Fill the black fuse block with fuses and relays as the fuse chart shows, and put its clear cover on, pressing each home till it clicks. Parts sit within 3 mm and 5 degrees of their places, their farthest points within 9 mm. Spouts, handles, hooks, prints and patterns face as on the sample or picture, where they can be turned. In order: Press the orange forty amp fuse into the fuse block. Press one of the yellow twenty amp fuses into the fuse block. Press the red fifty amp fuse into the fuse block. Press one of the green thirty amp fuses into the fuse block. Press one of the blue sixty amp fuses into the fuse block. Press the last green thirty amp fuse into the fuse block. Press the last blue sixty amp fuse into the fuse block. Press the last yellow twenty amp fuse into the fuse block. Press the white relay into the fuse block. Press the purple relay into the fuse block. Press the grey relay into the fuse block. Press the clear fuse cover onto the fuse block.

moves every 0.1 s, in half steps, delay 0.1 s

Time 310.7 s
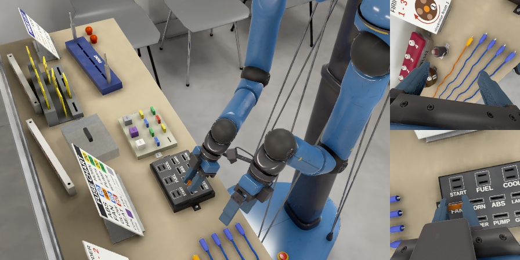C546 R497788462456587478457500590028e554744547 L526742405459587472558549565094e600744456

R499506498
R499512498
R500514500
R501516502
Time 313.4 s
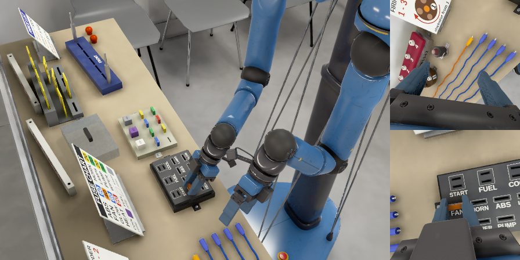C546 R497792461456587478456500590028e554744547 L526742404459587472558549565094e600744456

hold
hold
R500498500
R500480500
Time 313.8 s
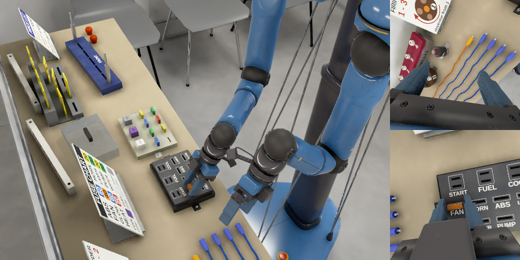C546 R497792462456587478456500590036e554744548 L526742405459587472558549565094e600744456

R500450500
R495440515
R486450540500500500506
R476472568
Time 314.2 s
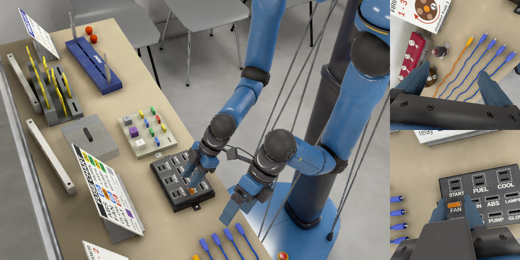C546 R496782464456587478456500590036e554744548 L526742404459587472558549565094e600744456

R468490589
R465502599
R464506601
R463506600502500499500
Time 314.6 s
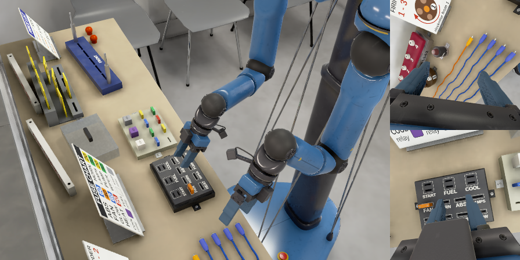C546 R489780484457587478456501590042e559744559 L526742405459587472558549565094e600744456

R465506599
R465506599
R464506601
R464506601
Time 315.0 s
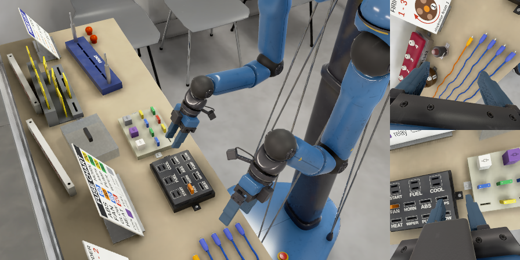C546 R481782506457588478456501590042e569743565 L526742404459587472558549565094e600744456

R463506600502502499500
R466516594
R470532584
R479544559
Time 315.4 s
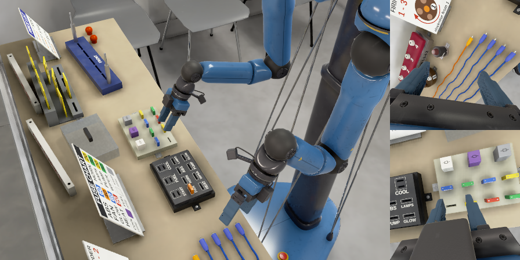C546 R473784528458588479456501590042e574743562 L526742405459586472558549565094e600744456

R489552526
R499548507
R501534502
R500518500
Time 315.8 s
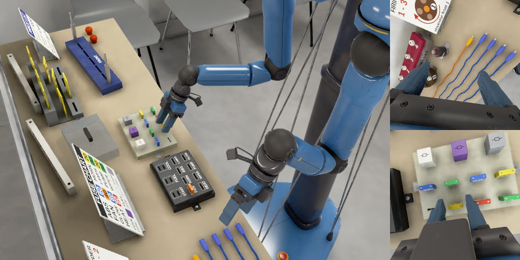C546 R471795533458588479456500590042e575743560 L526742405459587472558549565094e600744456

hold
hold
R500498500500500500478
hold
hold
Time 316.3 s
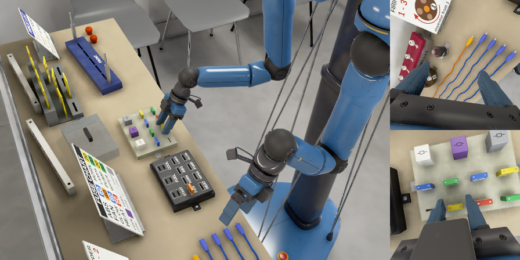C546 R471796533458588479457500590042e575743560 L526742404459587472558549565094e600744456

hold
R500500500
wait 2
R500484500
R500460500
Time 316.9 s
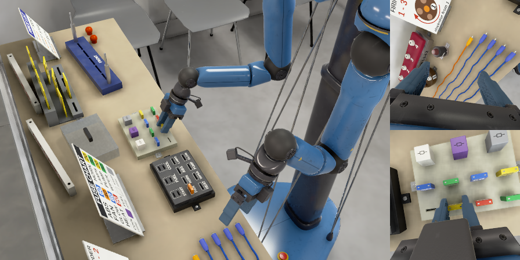C546 R471796533458588479457500590028e575743560 L526742404459587472558549565094e600744456

R505440491
R511428480
R523438456
R539462427
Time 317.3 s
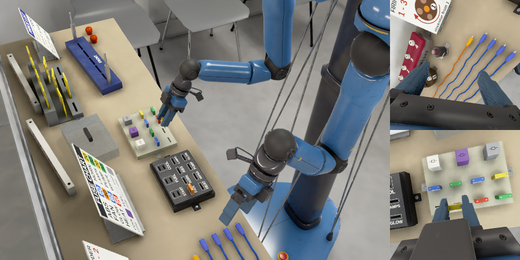C546 R472784531457588480457500590028e575743560 L526742404459587472558549565094e600744456

R547484409
R549494404
R551498403
R549498404
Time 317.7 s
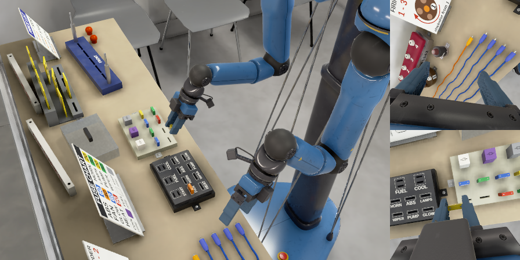C546 R482779513457588480457500590028e574742566 L526742404459587472558549565094e600744456

R548502407
R546510412
R536524431
R521538457
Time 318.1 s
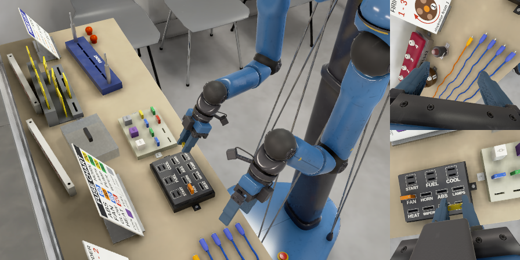C546 R493779493457588480457500590028e566743566 L526742405459587472558549565094e600744456

R509540481
R504530494
R502518499
hold
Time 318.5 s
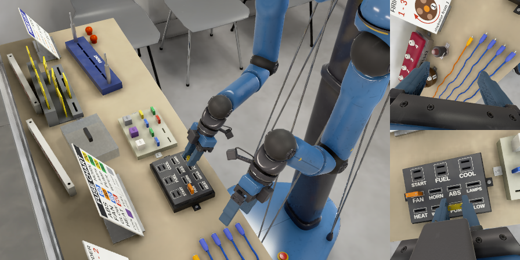C546 R496787486457588480457500590028e564744565 L526742404459587472558549565094e600744456

hold
hold
R500504500
R498510501
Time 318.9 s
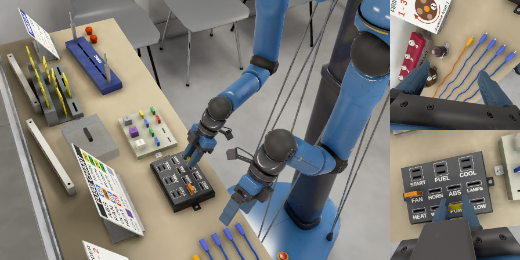C546 R496788486458588479457500590028e564744566 L526742404459587472558549565094e600744456

R498516501
R500518500
R500520500
R501524502 L500500500
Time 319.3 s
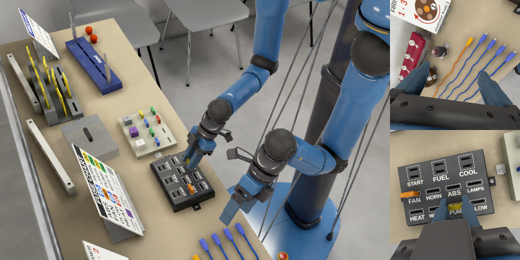C546 R496791486457588479457500590028e564744566 L526742405459586472558549565094e600744456

R501526502
R501526502
R501522502
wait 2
R501508502
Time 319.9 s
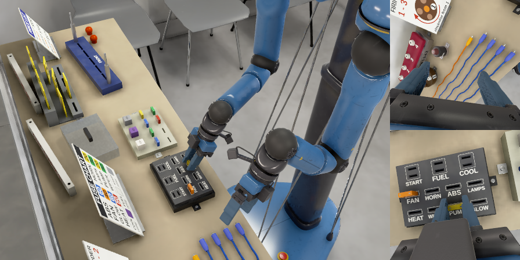C546 R496792486456587479457500590028e564743566 L527742405458586472558549565094e600744456

R501496502
R501494502
hold
hold
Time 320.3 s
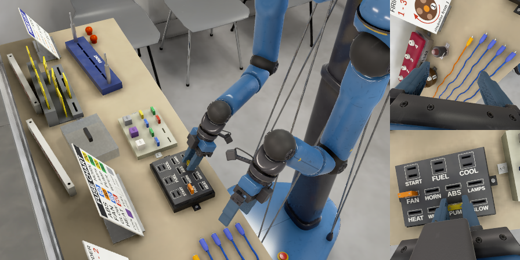C546 R496792486458588479457500590028e564744566 L526743404459587472558549565094e600744456

R503498501
R503498501500500500500
hold
hold
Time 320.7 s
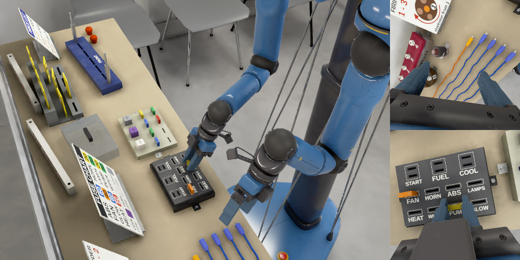C546 R496792486458588479457500590028e564744566 L526742405459587472558549565094e600744456

R500500500500500500500
hold
hold
hold
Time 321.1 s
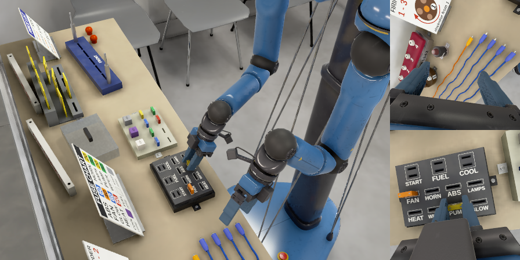C546 R496792486458588479457500590028e564744566 L526742405459586472558549565094e600744456

R500500500500500500510
R500500500500500500508
hold
hold
R500498500
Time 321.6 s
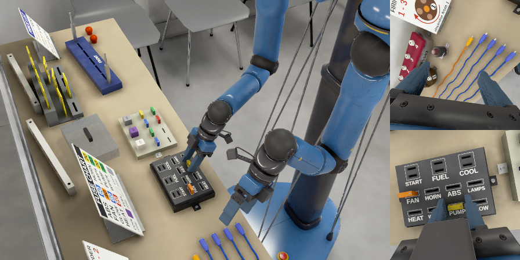C546 R496792486458588479457500590038e564744566 L526742405459587472558549565094e600744456

R501480502
R501450502
R492442516
R479450539500500500506
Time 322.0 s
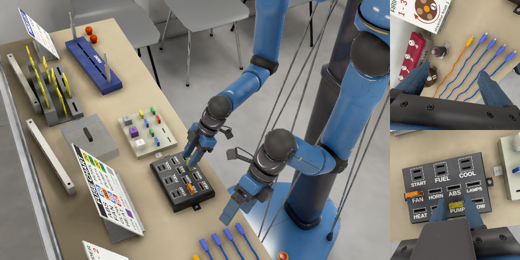C546 R495785487458588479457501590036e564744566 L526742405459587472558549565094e600744456

R467470566
R455492586
R450504594501500502500
R451506596
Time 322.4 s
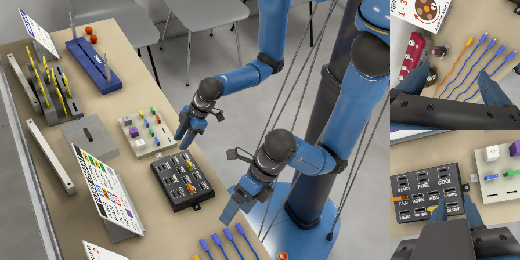C546 R487780503458588479456501590042e569743568 L526742405459587472558549565094e600744456

R451506596
R449506597
R449508597501500502500
R449508597
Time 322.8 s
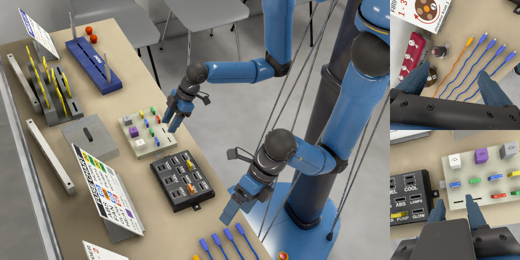C546 R476781524457588479456501590042e576742564 L526742405459586472558549565094e600744456

R451518592
R455530584501502502500
R468544559
R485554528
